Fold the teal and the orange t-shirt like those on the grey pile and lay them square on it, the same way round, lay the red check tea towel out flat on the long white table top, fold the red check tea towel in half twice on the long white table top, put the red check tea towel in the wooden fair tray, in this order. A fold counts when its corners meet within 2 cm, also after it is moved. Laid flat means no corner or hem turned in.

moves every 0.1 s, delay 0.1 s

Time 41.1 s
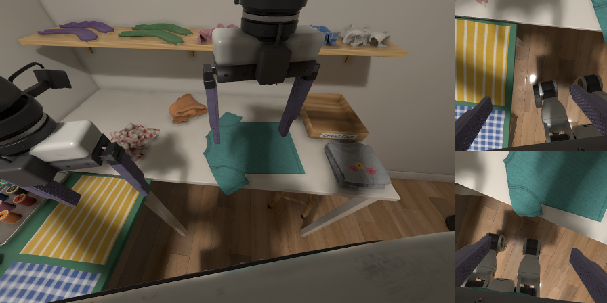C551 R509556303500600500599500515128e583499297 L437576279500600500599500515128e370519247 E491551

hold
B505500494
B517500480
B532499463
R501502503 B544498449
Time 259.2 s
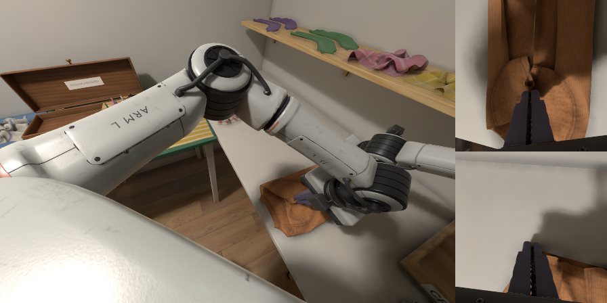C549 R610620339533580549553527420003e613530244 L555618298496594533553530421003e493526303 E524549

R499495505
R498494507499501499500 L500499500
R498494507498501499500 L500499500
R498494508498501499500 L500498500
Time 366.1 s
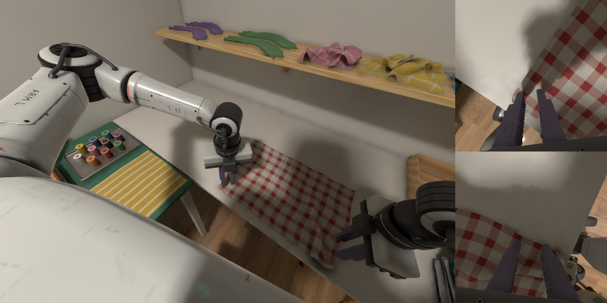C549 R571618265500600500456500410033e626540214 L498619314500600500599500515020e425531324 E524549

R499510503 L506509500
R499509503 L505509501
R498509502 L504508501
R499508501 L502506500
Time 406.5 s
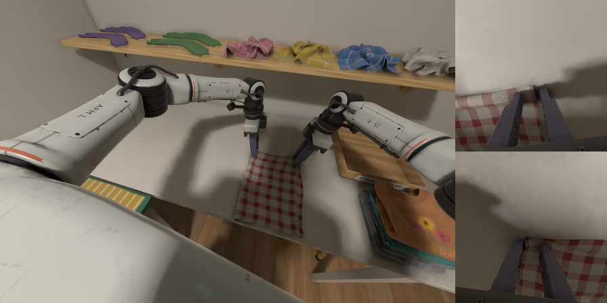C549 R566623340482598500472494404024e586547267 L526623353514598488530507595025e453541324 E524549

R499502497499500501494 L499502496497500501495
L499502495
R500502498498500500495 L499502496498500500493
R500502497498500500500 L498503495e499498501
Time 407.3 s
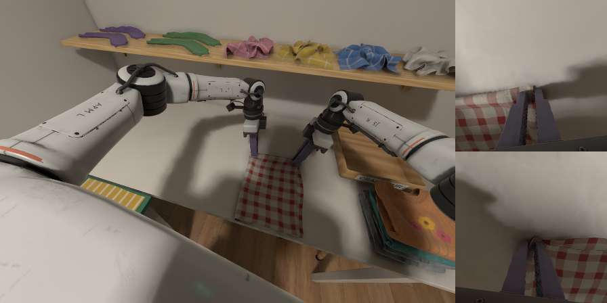C549 R565623339480598496472491404009e585547267 L526623351514598485530510595009e453540324 E524549

hold
hold
hold
R502503498
hold
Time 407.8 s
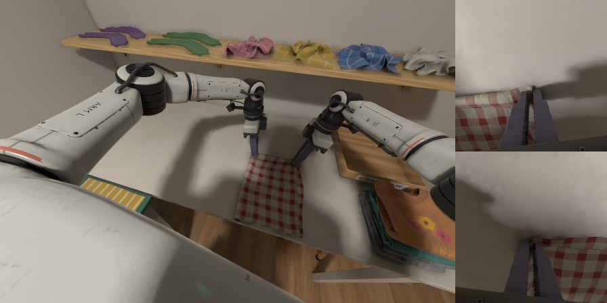C549 R565623338480598495472490404008e585547267 L526623350514598486531510595009e453539324 E524549

hold
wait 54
R501502499 L498502499
R501501499
L499501500
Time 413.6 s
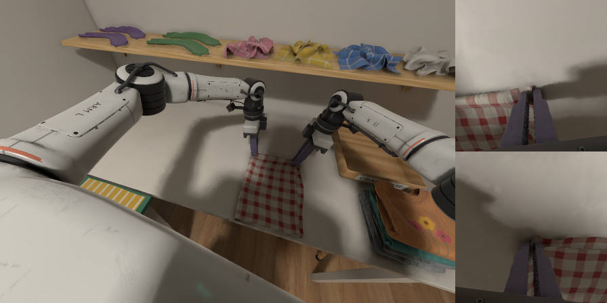C549 R565623338480598495472490404008e585547267 L526623350514598485531510595008e452539324 E524549

R502500499 L499500500
hold
hold
R500501500500500500495
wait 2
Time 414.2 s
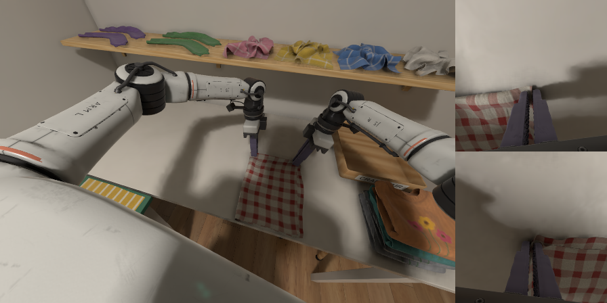C549 R565623338480598495472490404007e585547267 L525623350513598485531510595007e452539324 E524549

hold
hold
R501501499
hold
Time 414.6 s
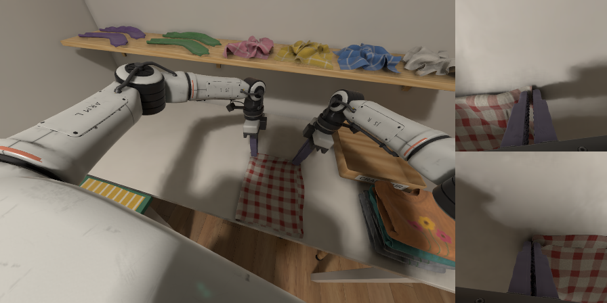C549 R565622338480598495472490404003e585547267 L525623350513598485531510595007e452539324 E524549

hold
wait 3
R501501500501500499500 L500500501501500500500
R501499501502500499500 L500499501502500499500
R502498502503500499500 L500498502503500499500
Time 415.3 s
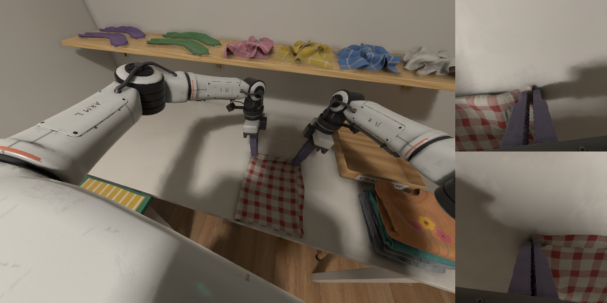C549 R565622338480598496472490404003e586546266 L525622350514598486531510595007e452539324 E524549

R502497503504501499500 L500497503503499499500
R502496503504501498500 L501496504504499499500
R502495504504501498500 L501496504505499499500
R502495505505501498500 L501495504505499499495
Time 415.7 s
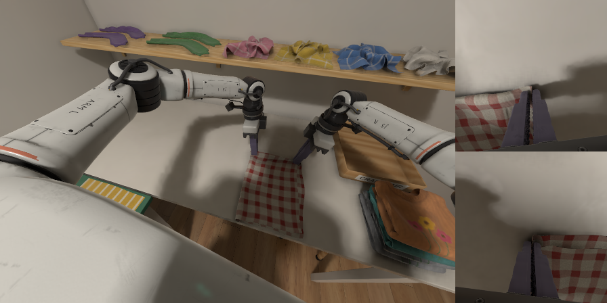C549 R565621339482598501471496404003e590546264 L526621351516598491530504595006e450537325 E524549

R502495505506501498500 L501494505506499498500
R502495505506501498500 L501494505506499498500
R501494505506501499500 L502495505505499498500
R501495505505501499500 L502496505504499499500
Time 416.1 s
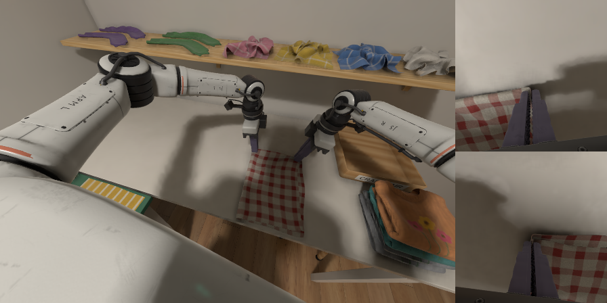C549 R566619341485598509470504405003e594544262 L526619353518598499528495596002e447535325 E524549

R501497504504500499500 L502497504504500499500
R500498503
hold
L500500500
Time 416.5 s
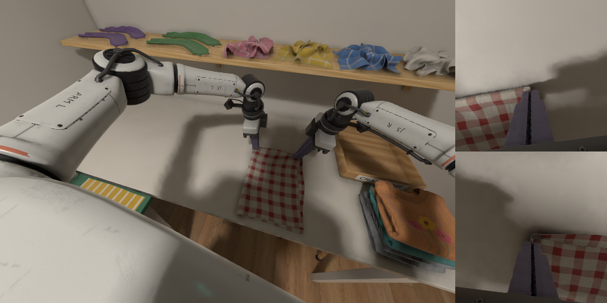C549 R567617342487598515469510405003e596544260 L527618354519598505528490596002e445533325 E524549

hold
R500501500
R500505501501500500500 L500505501501499500500
R500510501502501500500 L501509502502499499500
R501511501502501499500e502501498 L501510501502500499500
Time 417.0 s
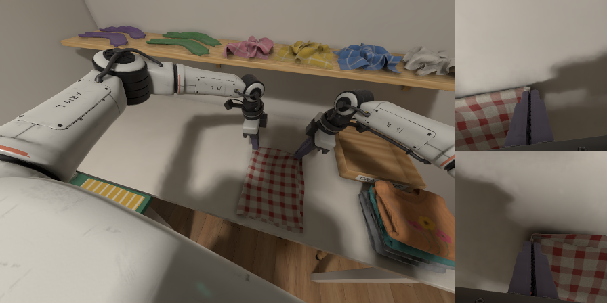C549 R566618343487598516470511405003e596544260 L527618355519598505527489596002e445534325 E524549

R501508502502500499511 L500508502502500499512
R501504503503501499500 L501505503503499499500
R502503504504501499525 L501504505504499499526
R504502507505501498500 L501504508506499499500
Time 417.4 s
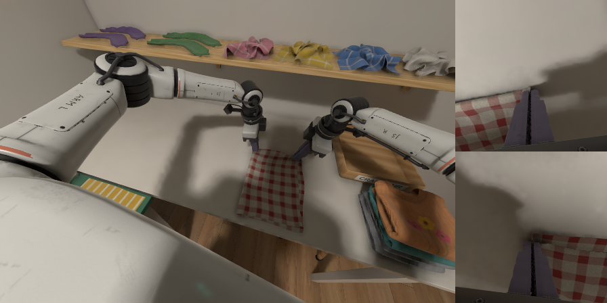C549 R567622344488597519469515406003e597545260 L527621355521597509526485595002e445535325 E524549

R503501509506501498527 L502502509507499499515
R502499511507501498500 L503499511507499498500
R503501512507501498500 L504500513506499498500
R504501514506501498500 L504501515506498498500
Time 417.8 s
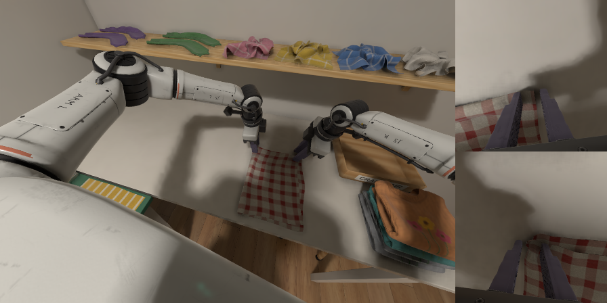C549 R568621347491596528468524408030e599545259 L528622359523596518525476594030e445534325 E524549

R505500514506501499500 L504499514506498498500
R503493509504501499500 L503492509504499499500
R502486503 L502485502
R501484499500500501500 L501484496499501499500
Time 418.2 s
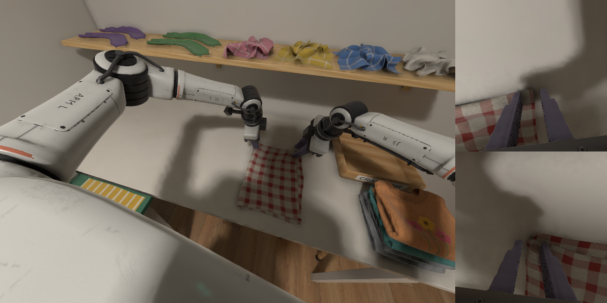C549 R569620352494593535467531411030e599545258 L529620364525593526522469592029e445533325 E524549

R501489496499500502496 L500488492498501499500
R500491495499499503500 L500490489497501500500
R499490493499499504493 L501490485496501500500
R500490491498499504500 L502489482495501499500
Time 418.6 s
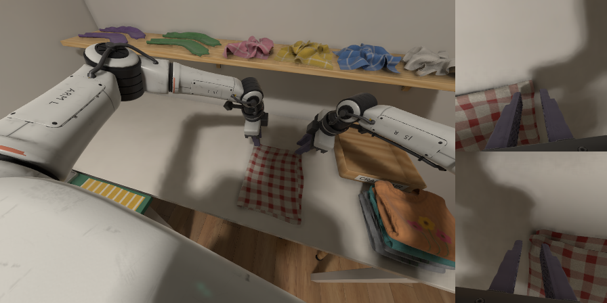C549 R570615351491593535467530411030e601542257 L530614361526594523523471593029e443531325 E524549

R500491490497499504495 L503489478495501499500
R500493488497499504500 L504491475495501500500
R500495486497499505496 L504494471494501500497
R499498484497499505500 L506496466494501499500e499493499
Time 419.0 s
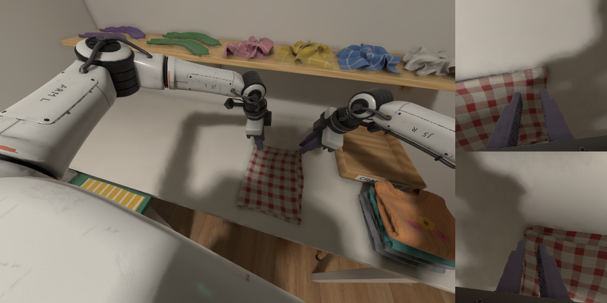C549 R570611346485594531466525409020e604541254 L531610352527595516524477594029e442528325 E524549

R498501482497499505496 L507497461494501498500e498494499
R497501480496498506500 L509498454494502498500
R497500479496498506497 L510498450493502498495
R496500478496498506500 L512498449493501498500
